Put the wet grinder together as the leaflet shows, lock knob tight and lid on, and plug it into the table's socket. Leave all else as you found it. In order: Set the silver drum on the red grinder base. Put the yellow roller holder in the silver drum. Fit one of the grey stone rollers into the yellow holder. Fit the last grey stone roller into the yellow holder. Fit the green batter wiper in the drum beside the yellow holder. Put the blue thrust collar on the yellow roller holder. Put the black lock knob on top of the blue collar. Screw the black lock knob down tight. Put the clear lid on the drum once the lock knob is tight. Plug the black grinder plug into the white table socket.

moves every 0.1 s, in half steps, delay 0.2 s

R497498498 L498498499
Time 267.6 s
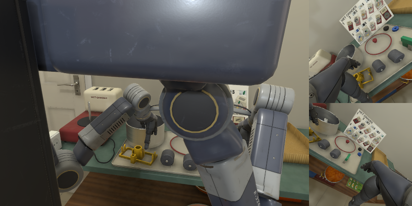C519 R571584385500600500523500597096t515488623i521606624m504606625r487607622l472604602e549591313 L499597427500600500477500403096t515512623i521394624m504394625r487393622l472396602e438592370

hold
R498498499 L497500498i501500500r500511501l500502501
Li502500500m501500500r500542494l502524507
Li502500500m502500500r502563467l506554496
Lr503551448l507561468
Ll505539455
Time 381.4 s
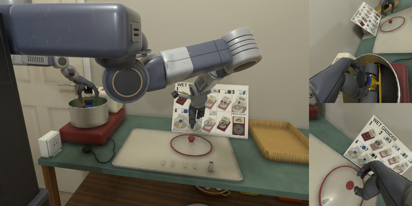C519 R549601474500600500517500599030t515524624i524569625m506569625r490540566l478539560e556508383 L414582503500600500421500439053t515487624i523419626m506419625r490460566l478461560e332517441

L500500497498438499500
L498498499500436500500
L500498500500424500500
L500498500500412500500e565494537
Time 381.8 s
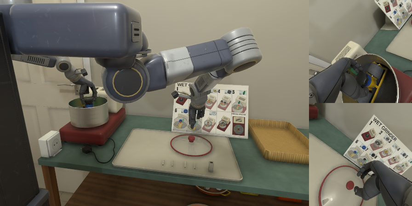C519 R549602474500600500517500599030t515524624i524569625m506569625r490540566l478539560e556508383 L414582503500600499462499407053t515487624i523419626m506419625r490460566l478461560e339505444

L501498498500404500500
L500498500502398501500e589506541
L498500499500396500500
L498500496500396500500e593522532
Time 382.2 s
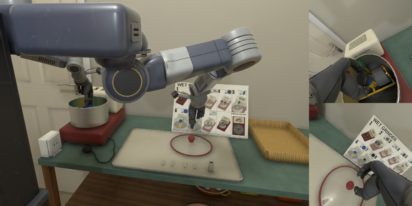C519 R549601474500600500517500599030t515524624i524569625m506569625r490540566l478539560e556508383 L414582503500600499519499402053t515487624i523419626m506419625r490460566l478461560e349505450

L498502496497394500500
L498500496497394500500e589534520
L498500496498396499500
L500500497500398500500
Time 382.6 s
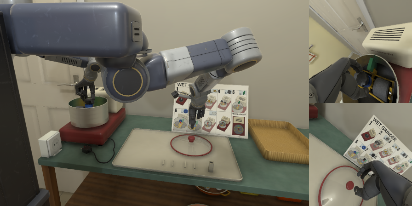C519 R549602474500600500517500599030t515524624i524569625m506569625r490540566l478539560e556508383 L414582504500600500588500453053t515487624i523419626m506419625r490460566l478461560e372511458

L498502496499412502500
L498500496500432500500e552522500
L497500498500458500500
hold
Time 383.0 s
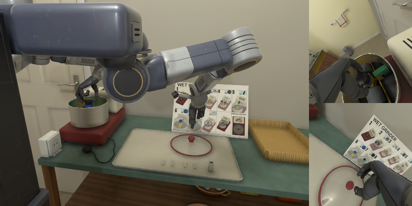C519 R549602474500600500517500599030t515524624i524569625m506569625r490540566l478539560e556508383 L414582503500600500598500522053t515487624i523419626m506419625r490460566l478461560e385518459

hold
L494498498501500498500t500498500i500502500m500502500
Lt500495500i500505500m500505500
Lm500505500
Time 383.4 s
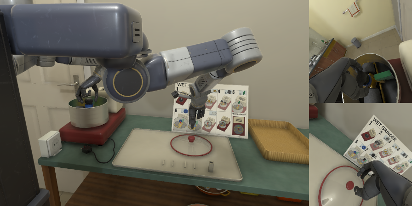C519 R549602474500600500517500599030t515524624i524569625m506569625r490540566l478539560e556508383 L414582503500600500594500534053t515487624i523419626m506419625r490460566l478461560e387518459

Lt499495500i500506500m500505500
Lt499496500i500506500m500505500
L497500498500506500500t500496500i500506500m500505500
L497500498500524500500t500496500i500507500m500505500
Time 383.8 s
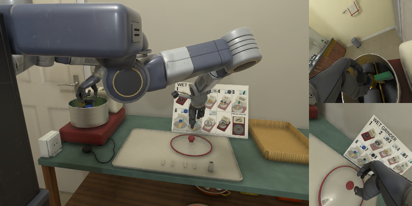C519 R549602474500600500517500599030t515524624i524569625m506569625r490540566l478539560e556508383 L414582503500600500594500534043t515483624i523424626m506424625r490460566l478461560e386518459

L497498498501548498500t500501500i500502499m500501500
L498498499501574498500t501484496i499509497m500508497r500500499l501500499
L498500499502594501500t503466489i498517495m500515494r500500497l501500497e445462495
L498498499502602501500t505455481i497524492m499521491
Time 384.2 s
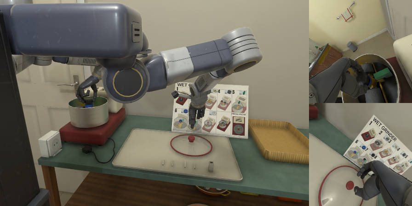C519 R549602474500600500517500599030t515524624i524569625m506569625r490540566l478539560e556508383 L414582503501600500599499516037t515481625i524429626m506428626r490460566l478461560e382517459

L497498498500602500500t505457482r500500497l501500497
L497498498500602500500t505457481i497524492m500522491r500500497l501500497e421468480
L497498498500602500500
L497498498500602500500r500500497l500500498e414476468
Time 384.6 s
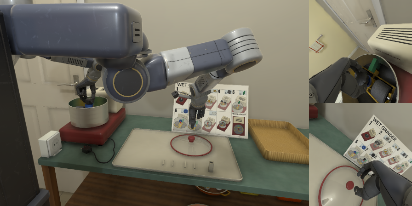C519 R549602474500600500517500599030t515524624i524569625m506569625r490540566l478539560e556508383 L414582503500600500577500437032t515477624i523430625m505430625r490460563l479461556e364507456

L497498498500602500500r500499497l500500498
L497498498501600498500e417496461
L497498498501598498500
L497498498500586500500r500499498l500499499
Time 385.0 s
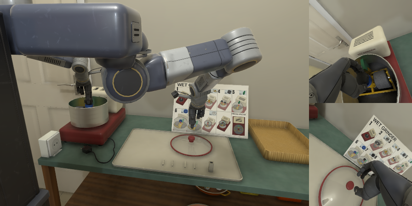C519 R549601474500600500517500599030t515524624i524569625m506569625r490540566l478539560e556508383 L414582503500600500519500402033t515477624i524430625m507429625r490460559l479461554e350504450

L497498498498570499500
L497498498500564497500e472522485
L498498499501562498500r499499499l500499499
L498496499501560498500
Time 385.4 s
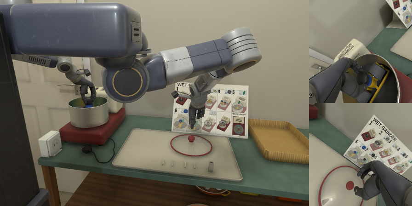C519 R549602474500600500517500599030t515524624i524569625m506569625r490540566l478539560e556508383 L414582503500600500456500410032t515477624i524430625m507429625r490459557l479460552e337506443

L498496499498560499500e484582498
L498498499498564499500
L497496498500574500500
L497498498502582501500e537548527
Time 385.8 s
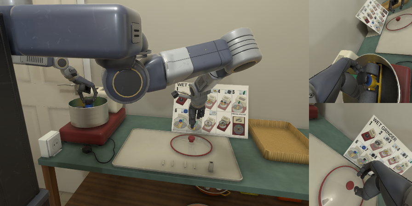C519 R549602474500600500517500599030t515524624i524569625m506569625r490540566l478539560e556508383 L414582503500600500420500440032t515477624i524430625m507429625r490458556l478459551e332518441

L498498499502590501500
L498498499502598501500
L497498498500602500500e600502552
L497498498500602500500
